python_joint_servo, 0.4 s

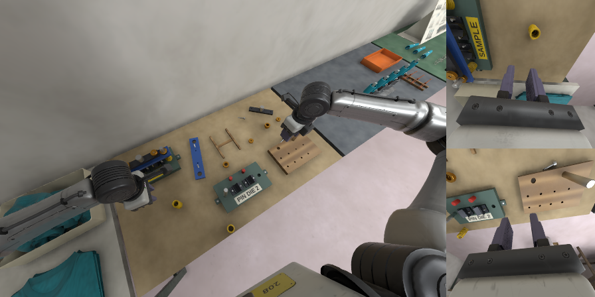R joints 90 78 -96 123 87 -85 39, 399 -386 222, 1 0 -100, 11 -99 0, 34. L joints 82 45 -92 127 81 -88 -8, 400 161 196, 0 0 -100, -100 -1 0, 25. Torso joints 370. Base. Head -24 62. Camera 218 -26 700, 42 -19 -89, -41 -91 0
right.servo_j([1.570, 1.362, -1.675, 2.149, 1.513, -1.477, 0.677])
right.gripper.move(0.034)
left.servo_j([1.430, 0.789, -1.598, 2.215, 1.411, -1.530, -0.135])
left.gripper.move(0.025)
torso.move(0.370)
base.move(0.000, 0.000, 0.000)
head.move(-0.421, 1.090)

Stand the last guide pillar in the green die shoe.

right.servo_j([1.522, 1.432, -1.654, 1.911, 1.517, -1.445, 0.370])
